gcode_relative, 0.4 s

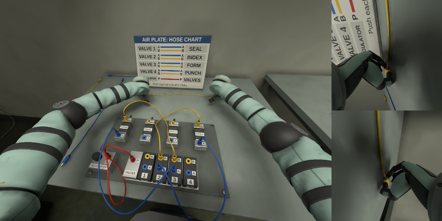R 757 -276 3, 1 -73 -69, 100 2 0, 1, tips 13 28 89, 17 48 92, 6 36 56. L 738 297 3, 15 71 -69, -98 20 0, 3, tips 15 -27 90, 16 -48 92, 5 -36 56. Base. Head 9 33. Camera 198 14 424, 68 12 -72, 14 -99 -3

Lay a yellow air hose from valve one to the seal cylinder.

T1 G91 G1 X0.7 Y0.9 Z23.5 A0.2 B-0.2 C0.0 S0.2
T1 M100 (thumb) 0.2 -3.4 1.8
T1 M100 (index) -1.8 3.6 3.0
T1 M100 (middle) 0.0 1.0 -2.2
T2 G91 G1 X0.3 Y-0.7 Z23.4 A0.0 B0.0 C0.0 S0.0
T2 M100 (thumb) 0.2 -5.5 -2.1
T2 M100 (index) 0.5 3.7 -2.1
T2 M100 (middle) 0.0 -1.1 -3.1
